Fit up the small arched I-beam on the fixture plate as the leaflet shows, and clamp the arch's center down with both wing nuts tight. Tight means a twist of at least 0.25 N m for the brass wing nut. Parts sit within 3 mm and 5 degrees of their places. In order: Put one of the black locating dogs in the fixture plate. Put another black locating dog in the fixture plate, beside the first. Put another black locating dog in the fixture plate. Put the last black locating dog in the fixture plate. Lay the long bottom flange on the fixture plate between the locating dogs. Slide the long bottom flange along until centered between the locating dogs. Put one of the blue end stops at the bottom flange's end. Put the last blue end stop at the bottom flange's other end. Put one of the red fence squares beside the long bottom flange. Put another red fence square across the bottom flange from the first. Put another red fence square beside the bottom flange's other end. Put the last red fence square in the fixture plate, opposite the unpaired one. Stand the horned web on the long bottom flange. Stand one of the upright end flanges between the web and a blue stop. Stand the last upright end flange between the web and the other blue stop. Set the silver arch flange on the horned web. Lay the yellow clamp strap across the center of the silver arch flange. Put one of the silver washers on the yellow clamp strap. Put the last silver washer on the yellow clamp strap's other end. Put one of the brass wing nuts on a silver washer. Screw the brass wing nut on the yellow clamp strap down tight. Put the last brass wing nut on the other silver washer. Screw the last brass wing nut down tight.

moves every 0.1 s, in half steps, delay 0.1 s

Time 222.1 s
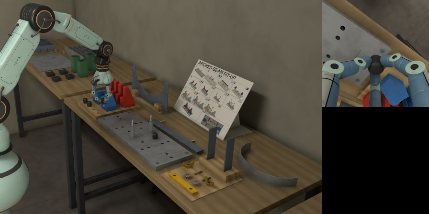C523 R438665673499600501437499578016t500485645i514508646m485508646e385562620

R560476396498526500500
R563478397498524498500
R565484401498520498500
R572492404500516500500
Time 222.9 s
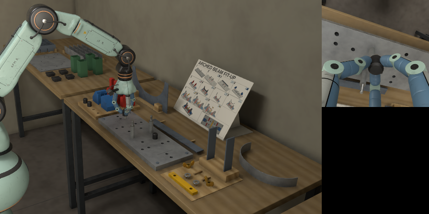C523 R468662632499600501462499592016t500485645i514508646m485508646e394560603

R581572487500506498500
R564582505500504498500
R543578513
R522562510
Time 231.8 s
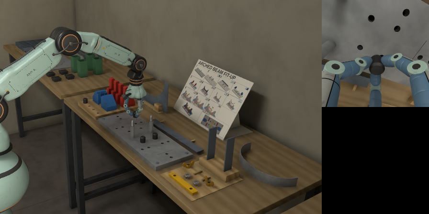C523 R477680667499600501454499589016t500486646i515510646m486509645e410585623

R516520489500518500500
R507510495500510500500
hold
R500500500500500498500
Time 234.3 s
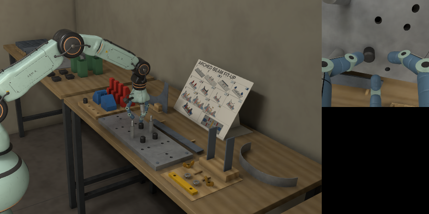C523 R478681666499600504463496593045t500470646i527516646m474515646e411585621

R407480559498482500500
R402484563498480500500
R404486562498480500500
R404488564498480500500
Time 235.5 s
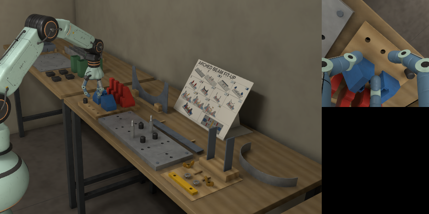C523 R419672710500600499429500570045t500469647i526515647m474516647e381576640

R439522592500492500500
R450530582502494502500
R463536568502496502500
R479534542502498500500
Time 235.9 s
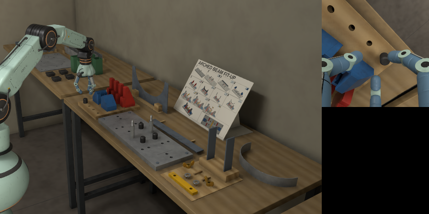C523 R406676729500600499424501565045t500469647i526515647m474516647e377590652

R489528520
R497516507
hold
hold
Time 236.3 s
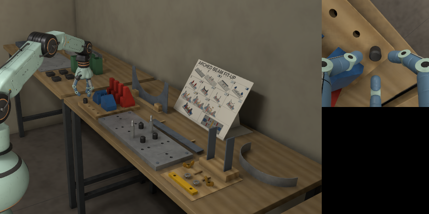C523 R403682736500600499424500565045t500469647i526515647m474516647e376598657

hold
R500508500t500505500i495497500m504497500
R500518500
R500530500t500505500i495497500m504497500
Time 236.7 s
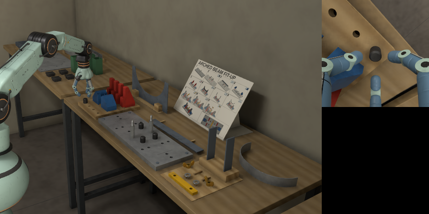C523 R403683736500600499424500565044t500470647i526515647m474515647e376598657

R500534500t500505500i495497500m504497500
R502530500t500505500i495497500m504497500
R502522500t500505500i495497500m505497500
R500514500t500505500i495497500m505498500
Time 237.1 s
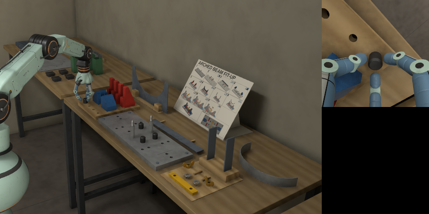C523 R403690736500600499424500565030t500477647i519511647m479512647e376601658

Rt500505500i495497500m505498500
Rt500505500i499500499m505497500
Rt500500499i500500499m502498500
R500498500t500512494i483490490m515491491
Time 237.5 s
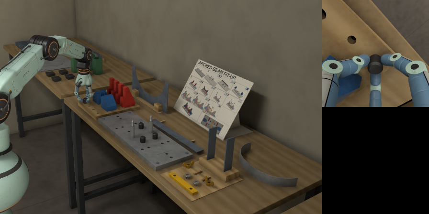C523 R403691736500600499424500565021t500482647i516509648m484510647e376601658

R500486500t500522488i471483481m527485481
R500472500t500524487i470482479m528484479
R503462493
R505456483t500524486i470482478m529483478
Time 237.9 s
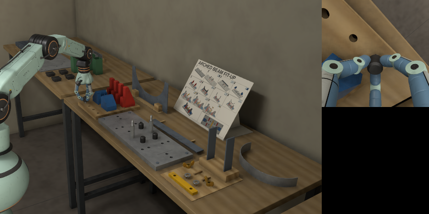C523 R403688736500600499424500565017t500483646i514508646m485508646e376600658

R517456460500502500500t500527483i467481474m532482474
R529464436500504500500t500530480i464479469m535480469
R542470417500508500500t500531479i463478467m537479467
R552476407498512500500
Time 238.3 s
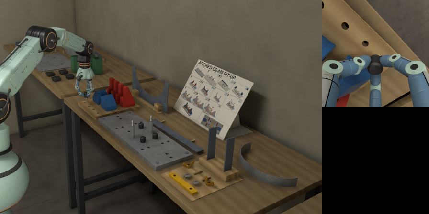C523 R407680727500600500425500566017t500484646i514508646m485509646e377588651

R562484403498514500500t500530480
R568490406498516500500
R575494409500520500500
R577496411500522500500
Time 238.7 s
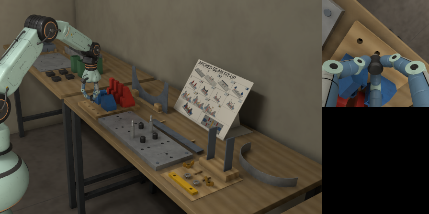C523 R419676707500600500432500573016t500484646i514508646m486509646e382576639

R578498413498526500500
R576502417498528500500
R579504419500530498500
R578504417500534498500
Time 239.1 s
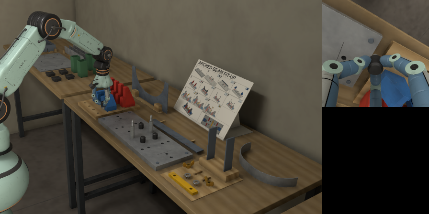C523 R436676688499600500447499585016t500484646i514508646m486509646e389571629

R582506416498540500500
R583508418498546500500
R578514423500548498500
R572516428500550498500
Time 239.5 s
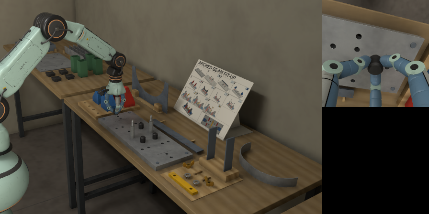C523 R454677669499600500474500597016t500484646i514508646m486509646e396571622

R560520440500548498500
R547522455500540498500
R528524473500528500500
R512520488500518500500
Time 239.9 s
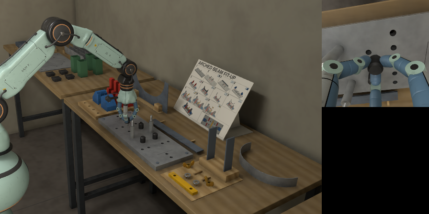C523 R467682656500600500509500600016t500484646i514508646m486509646e404574617

R505512495500510498500
hold
hold
hold
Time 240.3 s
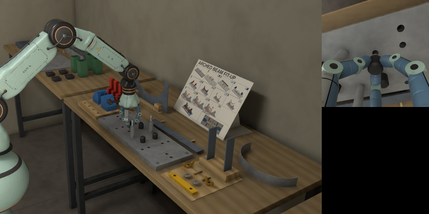C523 R469685654501600500517500598016t500484646i514508646m486509646e405576617

R498508500502500498500
R496516499504500497500
R498520498
R500522498
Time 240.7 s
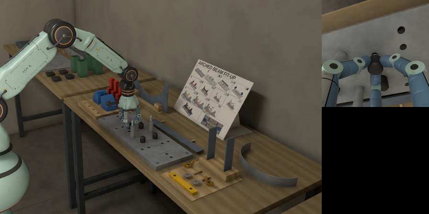C523 R468687654502600502517498598016t500484646i514508646m486509646e405575617

R500524500
R500520500
R500512500
hold
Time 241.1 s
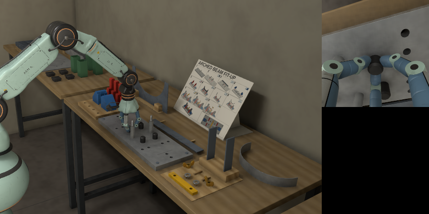C523 R468691654502600502517498598016t500484645i514508646m486509646e407578618

hold
R500502500t500516492i479487487m521487486
R500498500t500500501i499500500m501500500
R500490500t500498500i502501500m498501500
R500480500t500496500i503502500m497502500
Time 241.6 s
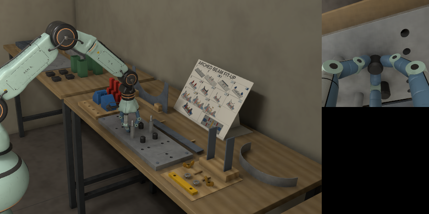C523 R468691654502600502517498598020t500482647i515509647m484510647e407578618

R499464506t500493499i507504499m494503499
R497450517t500492500i507504500m494503500
R497444539t500495500i505502500
R498446565m498501500
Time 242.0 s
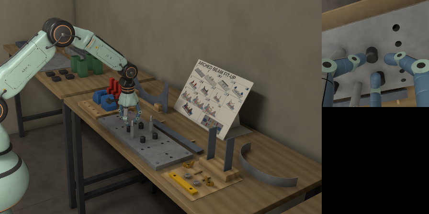C523 R468682657502600502517498598034t500475646i521513646m479513646e404574617

R504458587
R509470596
R510480590
R507486574
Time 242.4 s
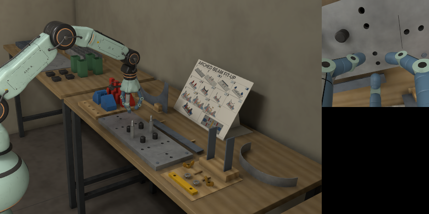C523 R469673676502600501517499598036t500474646i522513646m478513646e404579624

R506492554
R506494533
R503498518
hold
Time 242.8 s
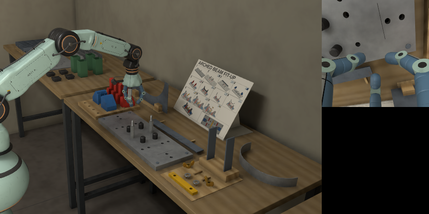C523 R470671686502600501517498598036t500474646i522513646m478513646e405587630

hold
hold
B500500499
B504498490
B511494475
